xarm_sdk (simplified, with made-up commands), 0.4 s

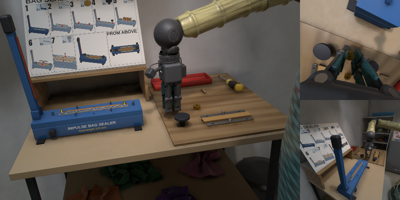R 631 -213 51, 1 -1 -100, 84 -54 1, 20. Base. Camera 80 422 435, 66 -64 -40, -72 -69 -7
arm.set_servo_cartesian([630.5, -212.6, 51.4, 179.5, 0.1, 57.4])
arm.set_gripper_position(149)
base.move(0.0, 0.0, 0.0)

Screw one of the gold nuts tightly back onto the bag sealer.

arm.set_servo_cartesian([655.5, -186.0, 109.1, 179.8, 0.6, 93.2])
arm.set_gripper_position(0)
base.move(0.0, 0.1, 0.0)
